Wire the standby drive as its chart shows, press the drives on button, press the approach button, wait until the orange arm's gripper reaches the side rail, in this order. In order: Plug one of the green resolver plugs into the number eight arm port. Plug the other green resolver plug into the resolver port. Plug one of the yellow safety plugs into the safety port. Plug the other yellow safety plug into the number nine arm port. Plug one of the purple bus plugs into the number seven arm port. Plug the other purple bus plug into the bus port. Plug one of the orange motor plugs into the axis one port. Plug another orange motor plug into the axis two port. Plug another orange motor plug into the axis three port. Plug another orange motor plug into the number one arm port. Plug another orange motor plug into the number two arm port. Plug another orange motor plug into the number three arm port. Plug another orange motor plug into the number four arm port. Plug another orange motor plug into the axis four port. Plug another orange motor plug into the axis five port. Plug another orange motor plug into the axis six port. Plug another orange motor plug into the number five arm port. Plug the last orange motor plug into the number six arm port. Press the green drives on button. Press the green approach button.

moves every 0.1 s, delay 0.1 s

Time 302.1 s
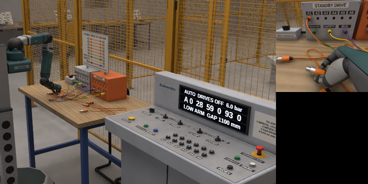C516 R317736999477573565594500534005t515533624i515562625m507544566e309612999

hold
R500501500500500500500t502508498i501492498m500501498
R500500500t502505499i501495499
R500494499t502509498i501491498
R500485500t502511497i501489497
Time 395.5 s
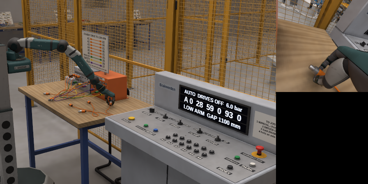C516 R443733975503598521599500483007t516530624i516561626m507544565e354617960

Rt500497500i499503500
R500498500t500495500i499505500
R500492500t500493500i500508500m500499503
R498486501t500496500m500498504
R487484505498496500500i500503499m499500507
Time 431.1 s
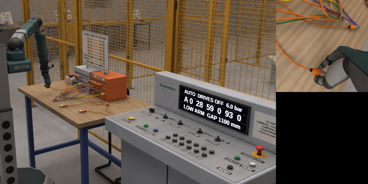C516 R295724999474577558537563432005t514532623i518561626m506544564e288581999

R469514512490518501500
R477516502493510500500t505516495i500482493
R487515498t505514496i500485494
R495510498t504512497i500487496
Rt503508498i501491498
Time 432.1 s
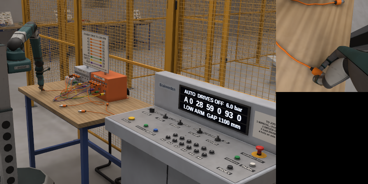C516 R282732999487585552516553417007t517531624i515561626m506545563e277591999

R500498500t500501500i500500501
R500497499t500498500i500502500
R500495499t500496500i499504500
R500489500t500493500i500508499m500500502
R501484500501497500500m500497504
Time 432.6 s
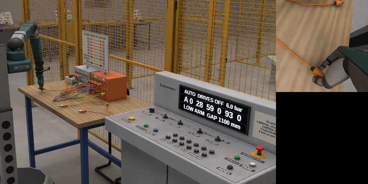C516 R282731999487585552516553417010t516529624i515563626m506545563e277590999

R504484499505482501500t499498500i500503499m500500505
R507487499510465500500m500500506
R509494499513456498500i500499500m500500506
R509500500514452495500m500500506
R508502501514451492500m500499503
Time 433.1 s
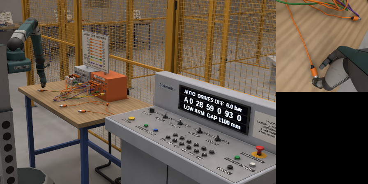C516 R284724999464578551549563439017t516525624i515569625m506544570e281583999

R507502501513451489500m500500502
R506501500512452486500m500500501
R506501501511452483500
R505501501510453481500
R503500501509454479500
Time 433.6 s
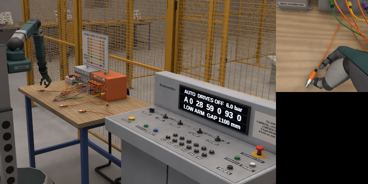C516 R287725999445580524584551520016t515525624i515569625m506543573e287584999

R502500500509455477500
R501501500508456475500m500500501
R500501500508457473500
R500501499507460473500
R500501499504476483500
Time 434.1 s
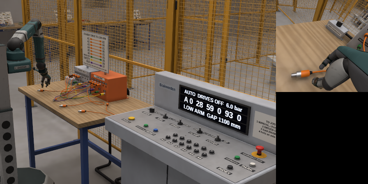C516 R289726999477597502550510586016t515525624i515569625m507543574e287585999

R499500499501492494500
R499500500
hold
hold
hold
R488504505499490495500
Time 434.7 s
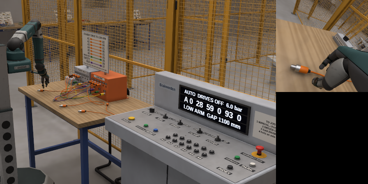C516 R290726999492600502531500595016t515525624i515569625m507543574e286586999

R477509510499481491500
R477514509499483492500
R482517506499489495500
R489517503499494498500
R494514500
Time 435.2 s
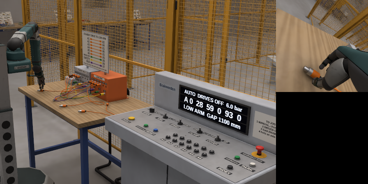C516 R281733999504600500507500600016t515525624i515569625m507543574e280592999

R497507500
R499502500
hold
hold
R500500500t500505500i500495500
R500501500
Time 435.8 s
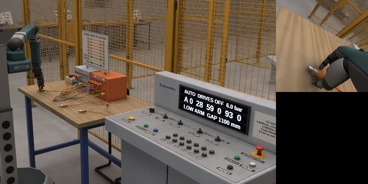C516 R280735999504600499507500600016t515525624i515569625m507543574e279595999

Rt500505500i500495500
Rt499504500i500494500
Rt499504500i500495500
R500500500501502501500t500502500i500499500
R501500501502511507500t501503499i501496499m500500499
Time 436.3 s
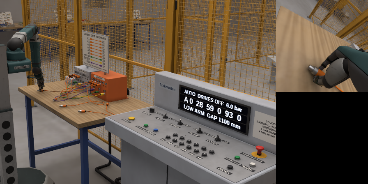C516 R280736999504600499507500600008t515530625i515563626m507543574e279596999

R503501502503520514500t501507497i501492497m500500497
R504501502505525517500t501510497i501489496
R505501502506525518500m500500497
R505501501508525518500t501511497m500500497
R504501500511524518500m500500497
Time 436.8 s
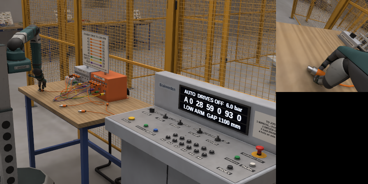C516 R281736999480598509541499591006t515531624i515561625m507543572e281598999

R504502499513522517500m500500497
R504503498515521517500
R504504498518520518500m500500497
R503503498518517517500
R502502498511510510500m500500497
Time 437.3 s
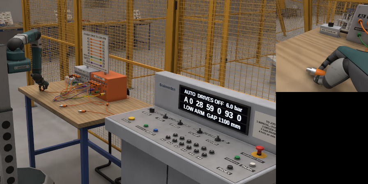C516 R282736999460580545574499567006t515531624i515561625m507544568e284608999

R501501498504503503500
R500501499m500501497
hold
R500500500t501511497i502489497
R500492500t502519494i503482494
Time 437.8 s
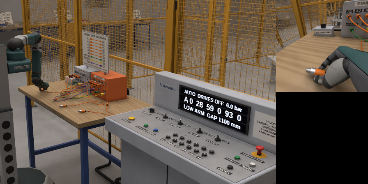C516 R282736999458571556580500560006t515531624i515561625m507544563e284613999

R501482500500501501500t502525491i504476490
R507471498499504503500t503525491
R514462496498508506500i502475489
R524458492496513511500t506523491i494476489
R533456489494518515500t510522491
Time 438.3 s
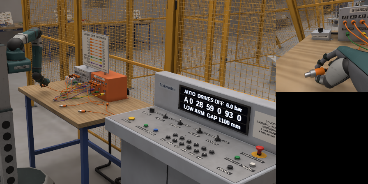C516 R285724999458570558583505555002t510535623i526559625m507545563e286601999

R538456488494521517500t512524491i501476489
R539457488494522517500
R543462489494524518500
R548468491494527519500
R553482495494529519500t501525490i503477490
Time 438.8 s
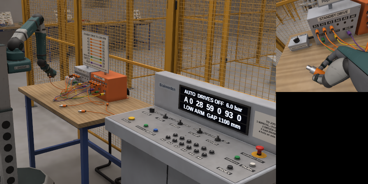C516 R305701999462563567591536518005t519532624i517560625m507545563e296572999

R558495499494531520500
R560503502494532519500
R562505503494532518500i495475488
R561506502494531517500t508524490i492475487
R560507502494531516500t511523491
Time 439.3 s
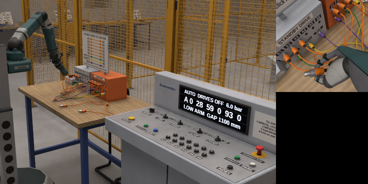C516 R335698999481560578567566465003t512534623i526559626m507545563e306567999

R552511505496525512500i502476489
R543516508497517508500
R531517509498509504500t502526490i503478491
R519516508t499525490
R510510504500501500500
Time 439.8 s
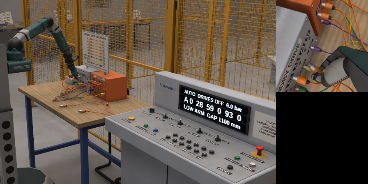C516 R361705999500564577533573440004t524533624i516560625m507545563e317578999

R504503501t496523490i504477490
hold
hold
R500500500500499499500i497474488
R501500500499494498500t505523491
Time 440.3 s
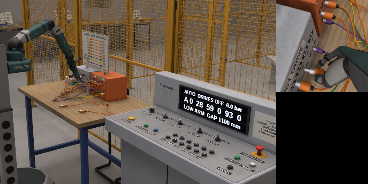C516 R363707999500564577533573439004t516534623i526560626m507545563e318582999

R502499500497488497500t509523491
R503499501496485496500t509524491i504476490
R503499502496484496500
R502499501496484496500t500524491
R502499501497486496500
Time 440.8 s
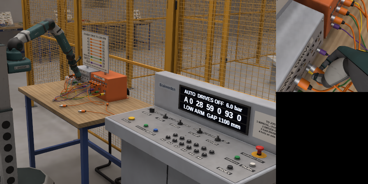C516 R364707999488568572549567445004t523533624i515560625m507544563e319583999

R501499500498491498500
Rt497523491
R500500500
hold
R500500500501500499500t496523491
